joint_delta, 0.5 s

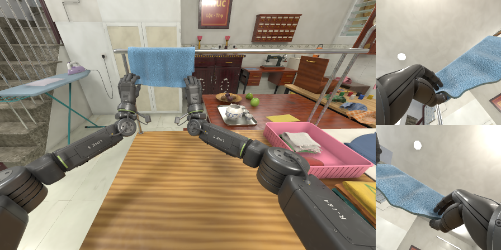R joints 81 10 -84 57 -76 -59 141, 738 9 1121, 94 24 23, -22 -6 97, 18, tips 13 24 105, 18 53 106, 3 55 106, -11 55 102, -24 57 92. L joints 75 41 -75 81 -74 -52 137, 716 206 1133, 98 -10 18, 18 -2 -98, 16, tips 13 -26 105, 18 -54 106, 4 -55 105, -11 -54 102, -23 -56 92. Torso joints 590. Base. Head 0 32. Camera 144 1 1281, 85 0 -53, 0 -100 0

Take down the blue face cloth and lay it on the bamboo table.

R500513506527523523471482t500509500i500488500m500489500r500489500l501489500 L495503501507508502493484t500491500i500511500m500509500r500511500l500509500 B500500500 E500500
